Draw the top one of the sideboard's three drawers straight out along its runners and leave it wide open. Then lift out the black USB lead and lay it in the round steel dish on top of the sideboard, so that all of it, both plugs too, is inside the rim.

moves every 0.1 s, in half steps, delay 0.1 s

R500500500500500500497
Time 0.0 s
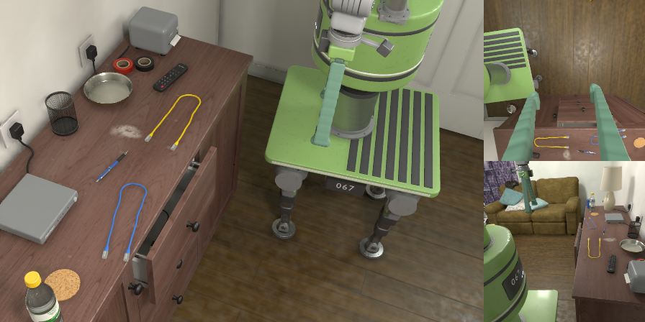C547 R562721487500600500477500403140e587577557

R494508499
R484520497500500502488
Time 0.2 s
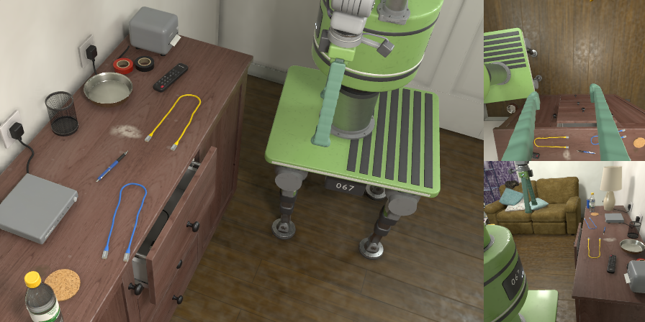C547 R562722486500600500477500403139e587577556

R469536493502502502500
R455552492502504502485
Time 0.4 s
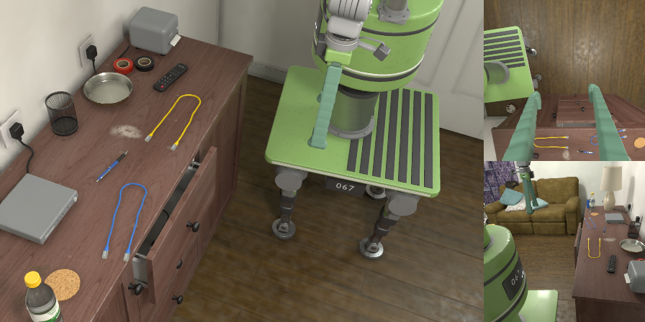C547 R559725486499600501477500403128e585580554

R443568489501504504500
R435576488501502506484
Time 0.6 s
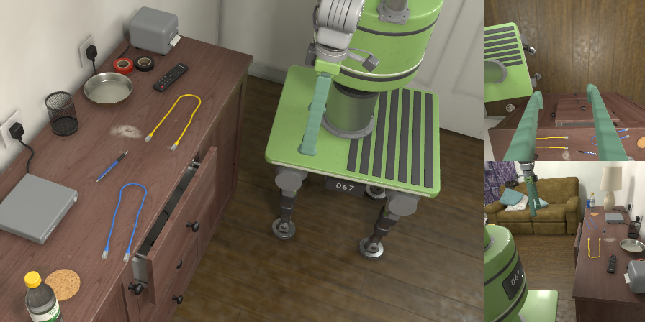C547 R552733485498600502475501403118e581585549

R433580487501502506500
R431580487501504506460
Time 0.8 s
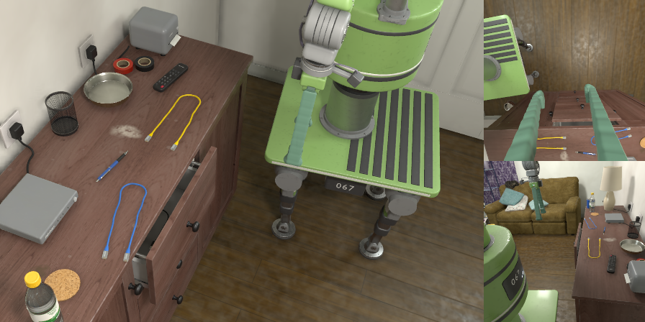C547 R545742483496600502474501403108e576592544

R433580487500504508460
R433580487500504508460
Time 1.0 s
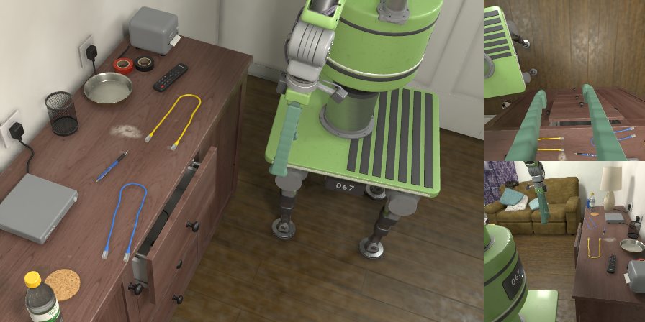C547 R536753481494600504472502404092e572599540

R433580487498504508460
R431580487498504508460
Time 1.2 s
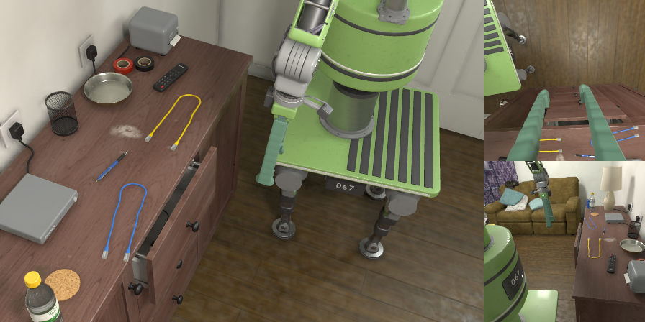C547 R528762480492600504471501404074e567607536

R431580487500502508500
R431580487500502508500
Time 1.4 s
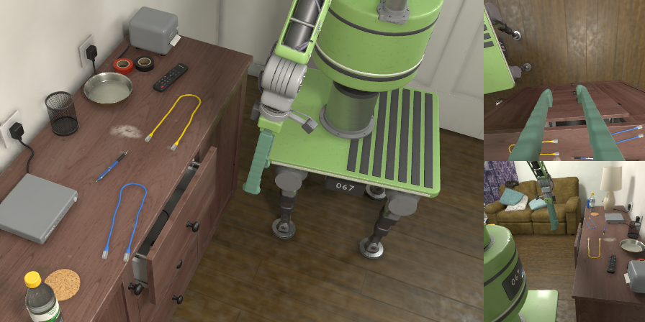C547 R521771478490599505470502405056e563616533

R431580487498504508500
R433578487498504508500
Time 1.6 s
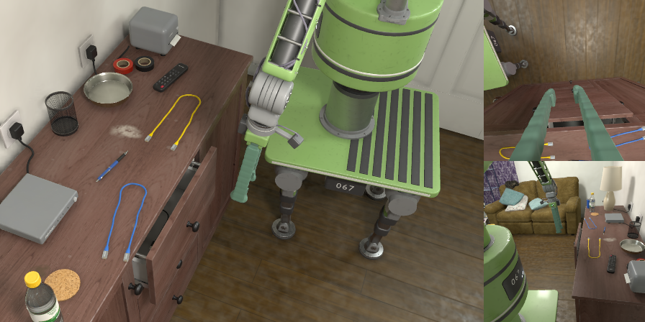C547 R513780477488599505468501405047e559626531

R431580487500504508500
R432580485
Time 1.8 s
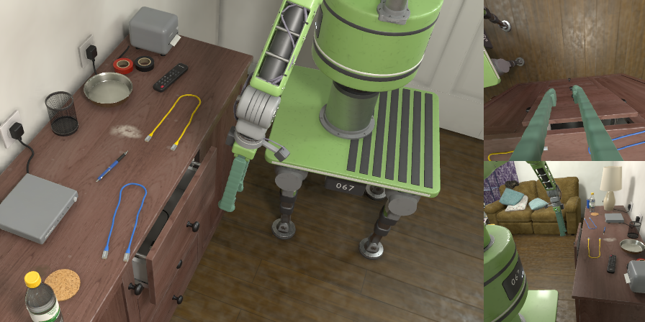C547 R507786476487599506467501406047e555637529

R438574486499502506500
R443564489498502508500
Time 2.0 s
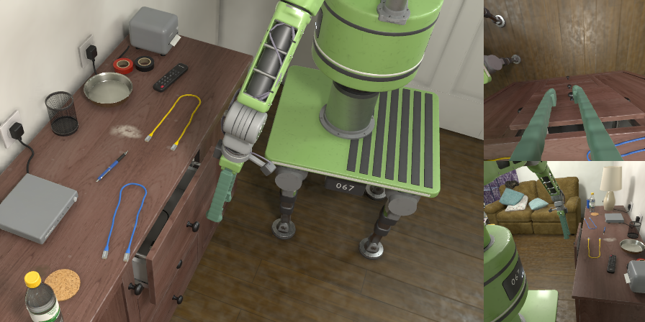C547 R500795474486599507466501406047e552648529

R457550491498502508500
R471534492499502506500
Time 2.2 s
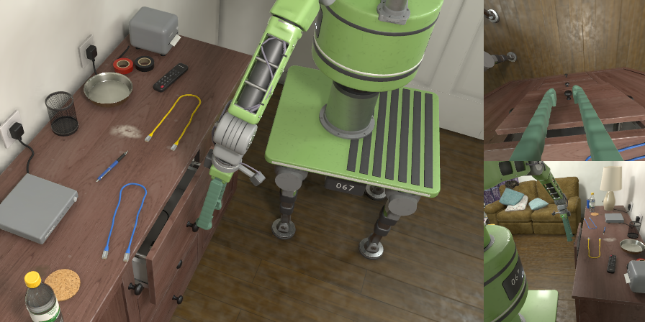C547 R495802473483598507465501406047e550657529

R482518496
hold
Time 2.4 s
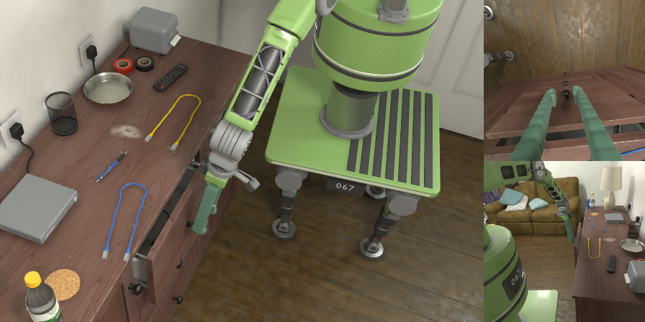C547 R493803473483598507465501406047e550661529

hold
hold
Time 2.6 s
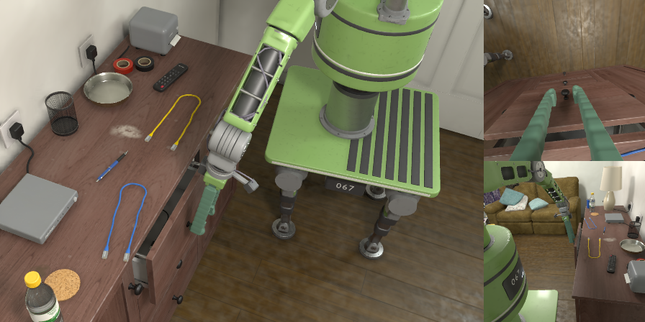C547 R493803473482598507465500406047e550661529

R500502498
R498512500
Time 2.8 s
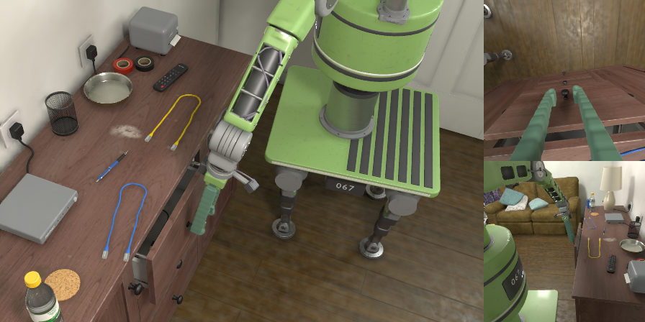C547 R493803473482598507465500406047e550661529

R495524503
R491540504
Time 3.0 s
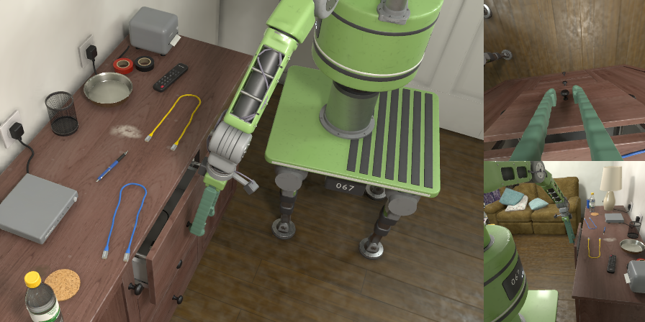C547 R493806473482598507465500406047e550664530

R489550504
R489552504
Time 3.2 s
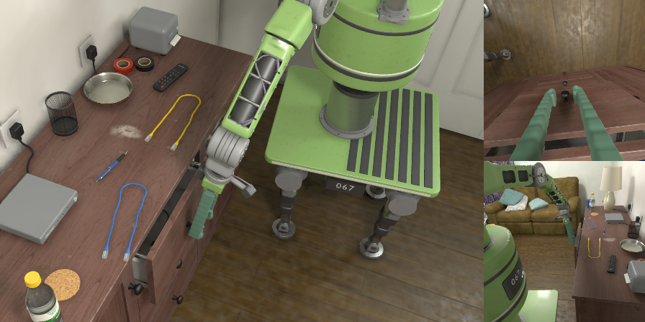C547 R492811474482598507465500406047e549670530

R489550504
R491540504
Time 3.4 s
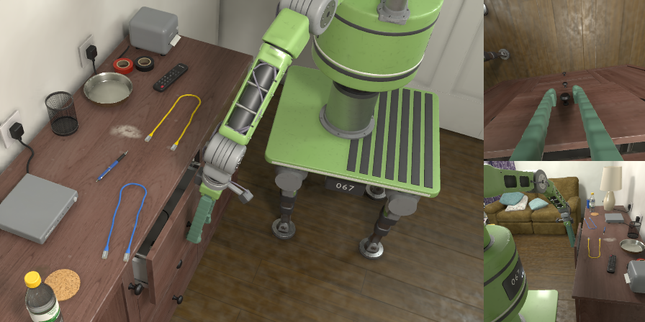C547 R490817474483598507465500406047e549678532

R493526503
R496512499
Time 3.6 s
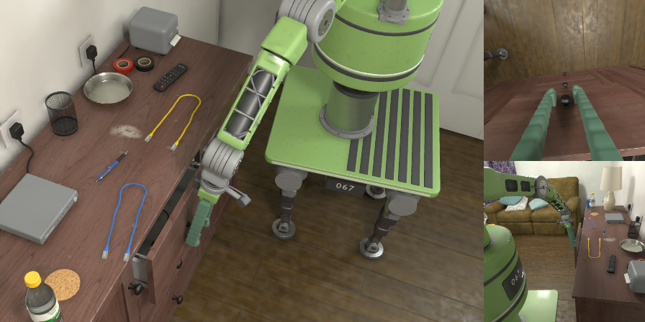C547 R490820474482598507465500406047e549681532

R500504500
hold
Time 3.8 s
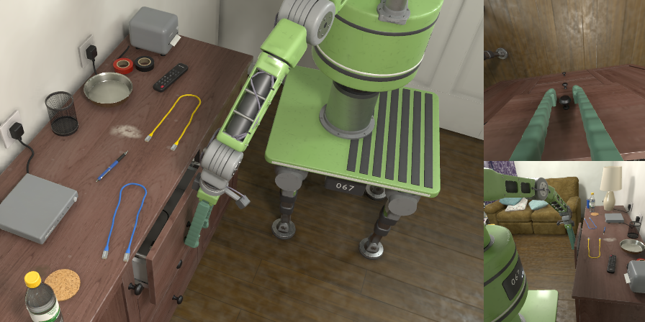C547 R490820475482598507465500406047e549682533

R500498500500500500460
R500500500500500500460
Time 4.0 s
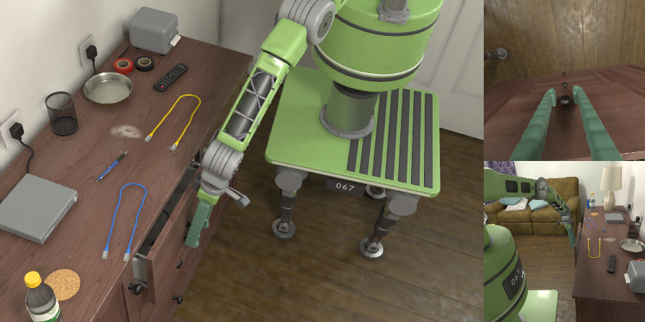C547 R490820475482598507465500406047e549682533

R500502500500500500460
hold
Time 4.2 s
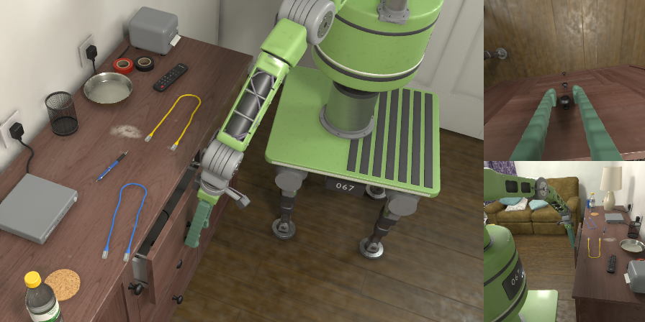C547 R490820475482598507465500406045e549682533

R500500500500500500460
R500500500500500500461
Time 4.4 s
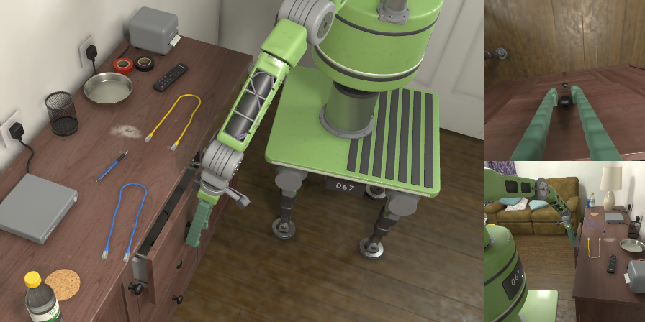C547 R489820474482598506465500406028e549682533

hold
R502500502
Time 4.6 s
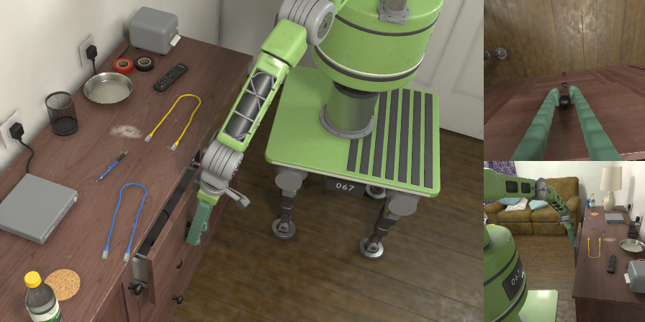C547 R489820474482598507465500406027e550682533

hold
hold
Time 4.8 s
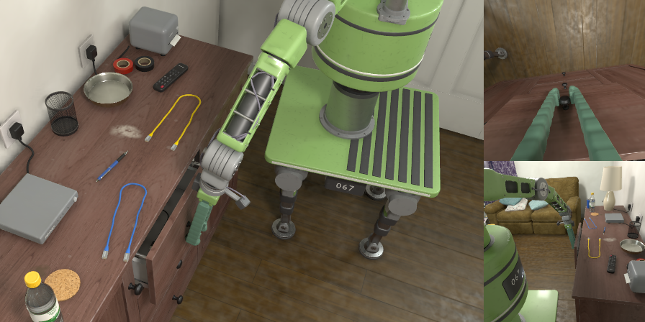C547 R489820474482598507465500406027e550682533

hold
hold
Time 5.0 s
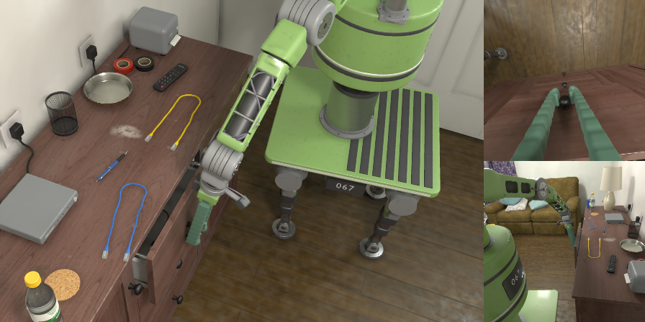C547 R489820474482598507465500406026e550682533

R506500499
R515500497
R526500492498500498500
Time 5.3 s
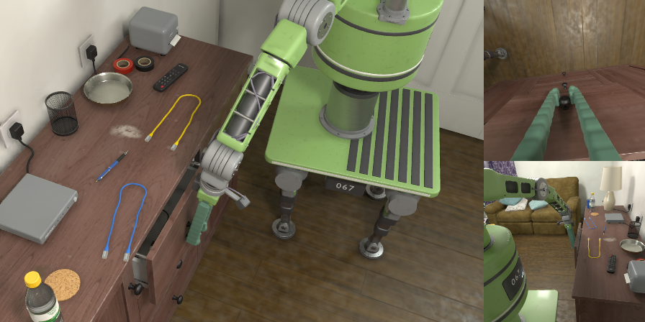C547 R490820474482598507465500406026e550682532

R536500487
R542500487498500498500
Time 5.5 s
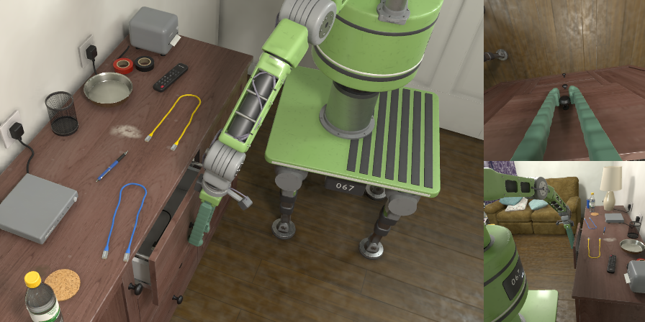C547 R494820473483598506465500406026e551681531

R549500484499500496500
R555500481499500494500
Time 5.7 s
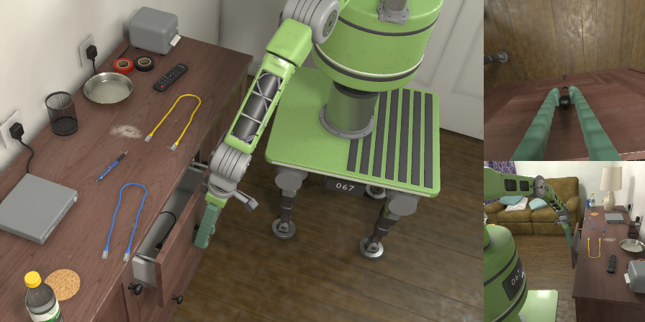C547 R497820471484599506465500406026e552679530

R562500477499500494500
R571500475497500493500
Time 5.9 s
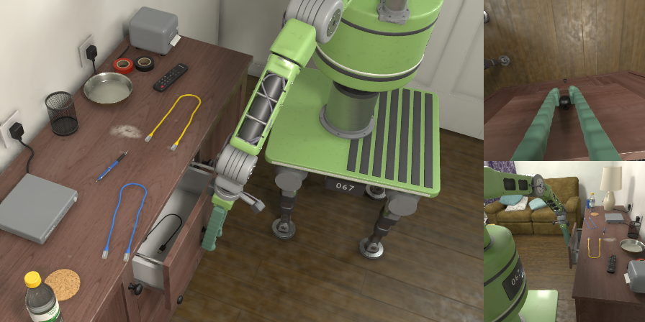C547 R505820468486599505465500406026e554678528

R576500472497500493500
R580500473497500493500
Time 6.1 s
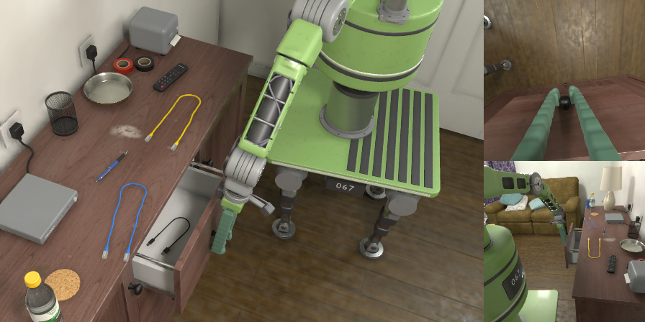C547 R510820466488599505464500407026e557675526

R580500471497500493500
R582500471497500493500
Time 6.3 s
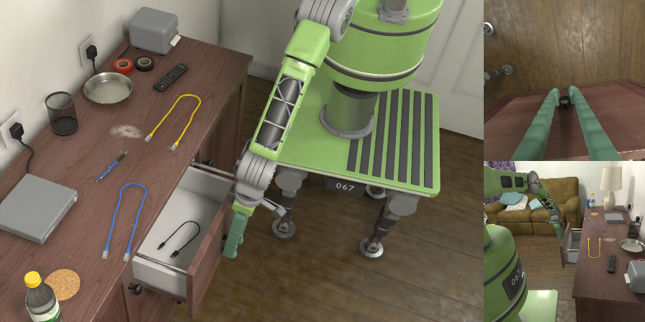C547 R518820463490599504464500407026e561674524

R580500471497498493500
R578500472498498491500
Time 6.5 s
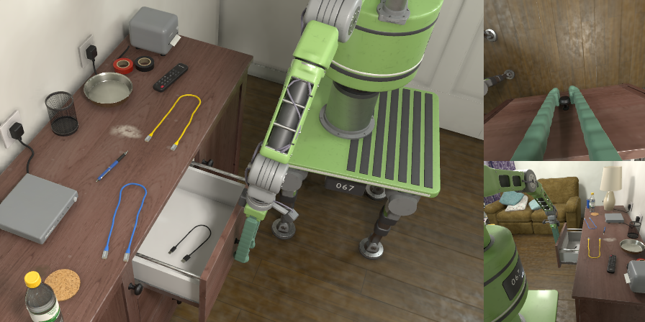C547 R526820460492600503464500407026e564673522

R575500474498500491500
R571500477497500493500
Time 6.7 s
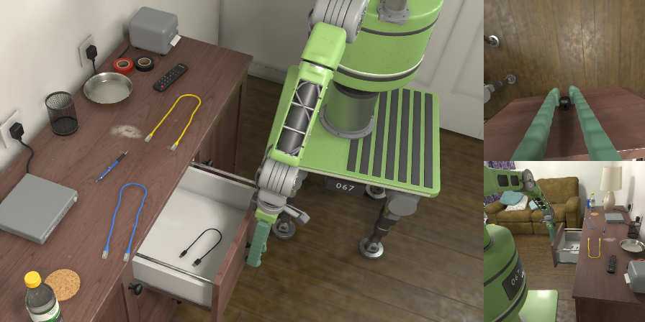C547 R534820457494600502465500406026e567672521

R564500477
R555500481499500496500
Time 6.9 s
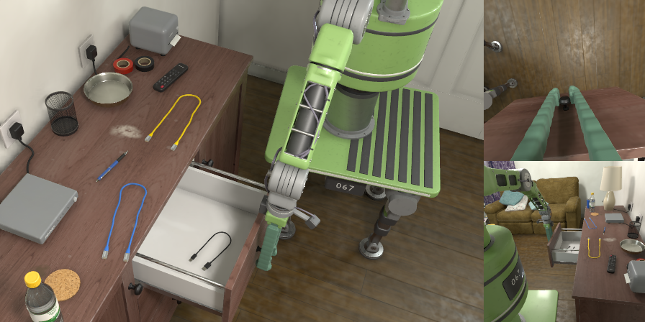C547 R540820455495600502465500407026e570672519

R551500485497500493500
R542500487
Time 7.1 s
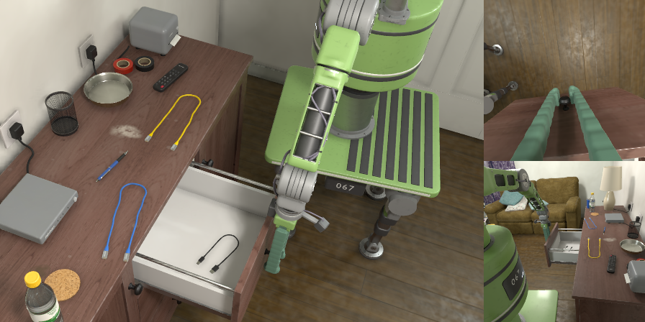C547 R546820453498600501464500407026e572672519

R537500490
R530500492
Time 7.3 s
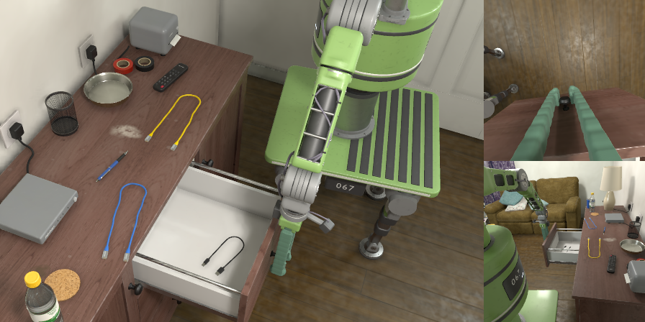C547 R548820452498600501464500407026e574672518

R522500495498500498500
R513500499
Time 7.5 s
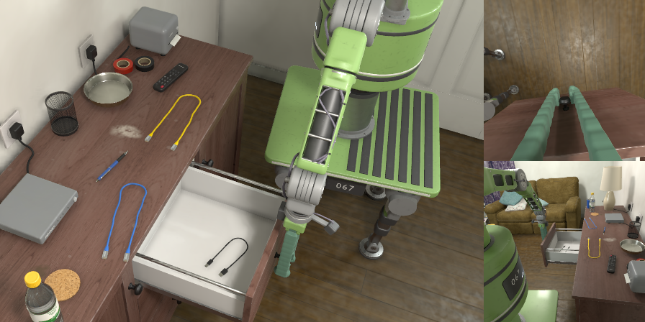C547 R550820451498600500464500407026e575672518

R510502500
R510502500500500498500
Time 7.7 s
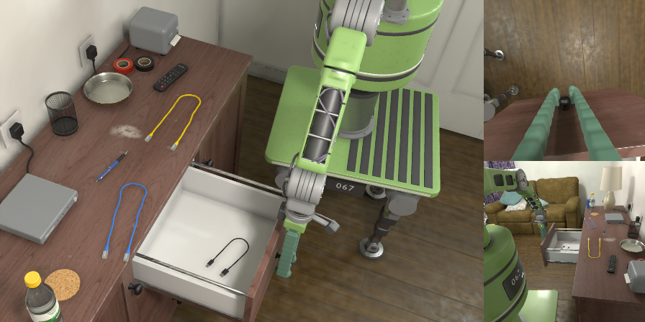C547 R550820451499600500464500407026e574671518

hold
hold
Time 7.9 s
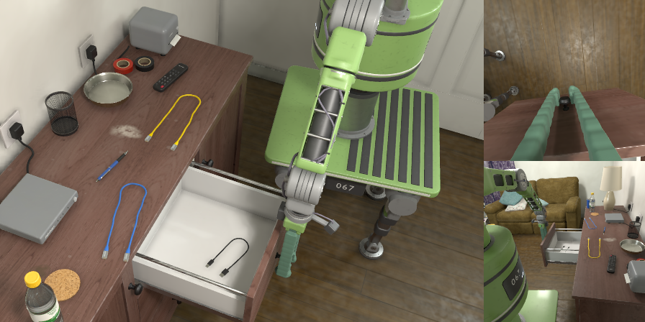C547 R550820451499600500464500407026e574672518

R500500500500500500500
hold
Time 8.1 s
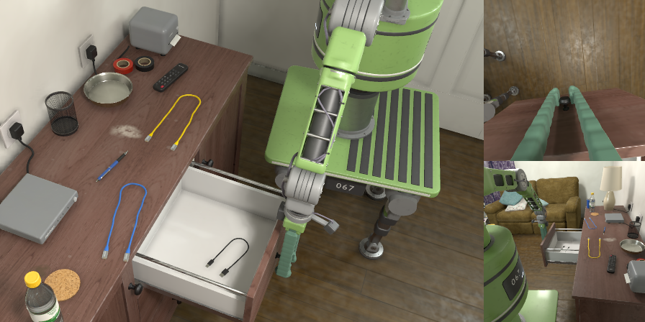C547 R550820451499600500464500407026e574672518

hold
hold
R500500500500500500521
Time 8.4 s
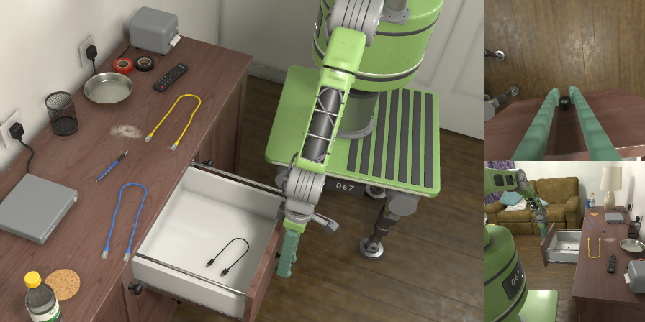C547 R550820451499600500464500407026e574672518

hold
hold
hold
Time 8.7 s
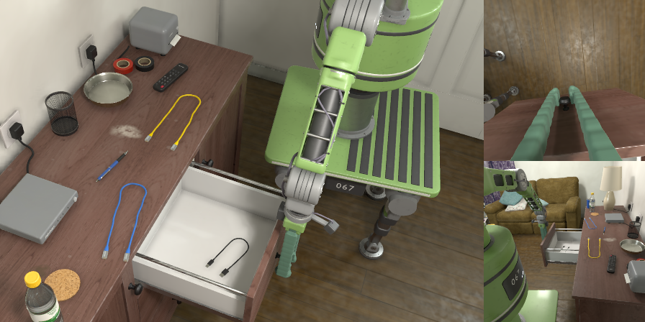C547 R550820451499600500464500407031e574672518

hold
hold
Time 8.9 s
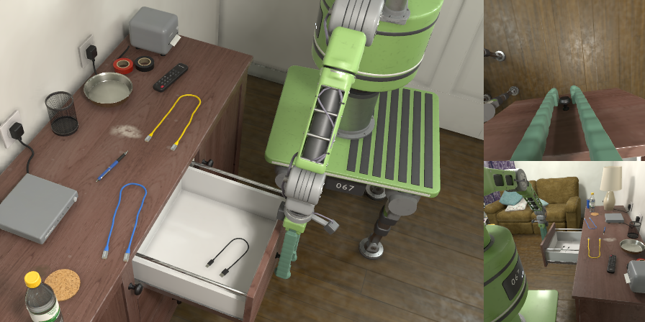C547 R550820451499600500464500407044e574672518

hold
hold
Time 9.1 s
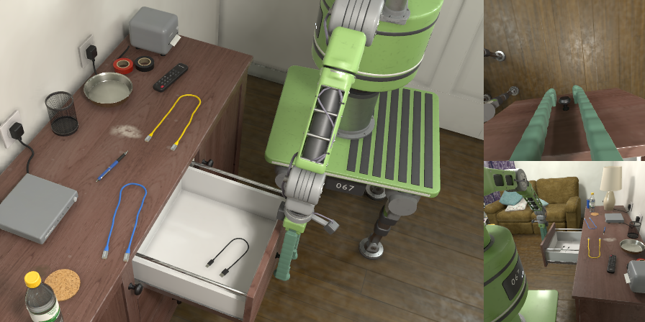C547 R550820451499600500464500407047e574672518

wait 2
R506484499
R515466499500498500500
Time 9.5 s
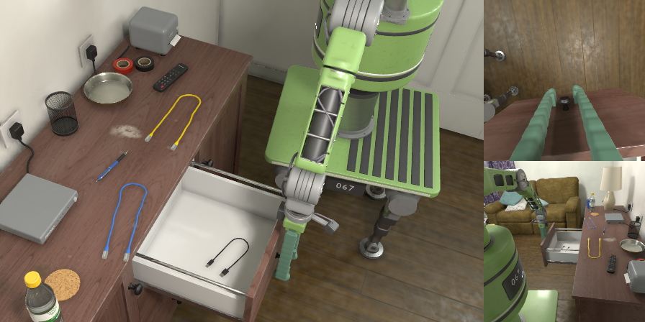C547 R551819451499600500464500407047e574670518

R515442495500496498500
R513424495501492496500
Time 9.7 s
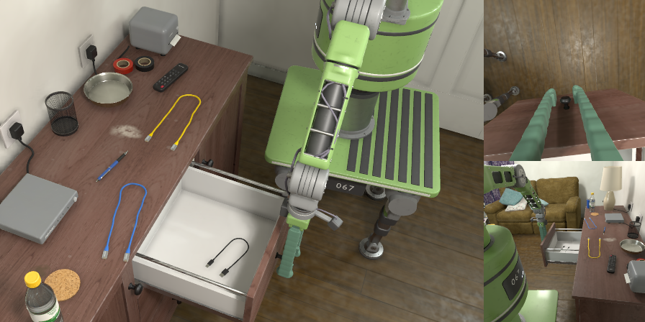C547 R552813451500600500466500406047e575663517

R513408495499482496500
R513398495499472496500
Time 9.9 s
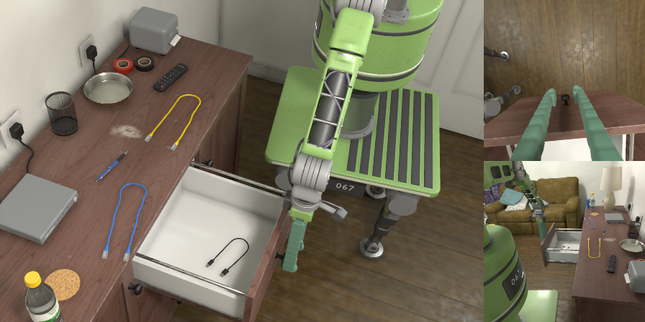C547 R554800450501600498475499403047e575653517

R509396496499466496500
R502400498501464496506
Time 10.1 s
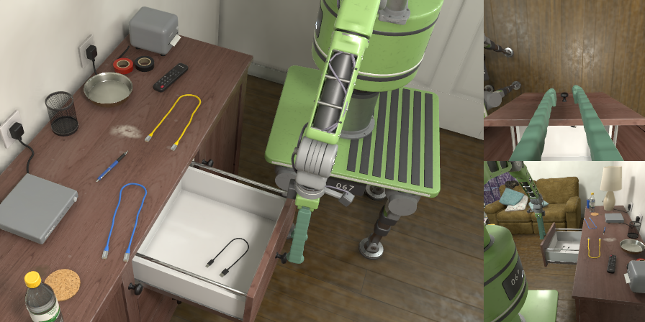C547 R555791450502600498484498401047e576643518

R478414507503464503500
R452432514505466507513
